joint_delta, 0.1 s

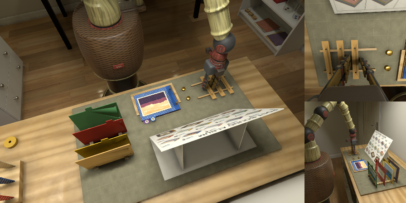R joints -44 52 -2 104 0 26 41, 466 415 37, 0 0 -100, 4 -100 0, 34. Torso joints 287. Base. Camera 943 12 831, -51 11 -85, 28 96 -4

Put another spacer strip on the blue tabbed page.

R501501500498500502504466 B500500500
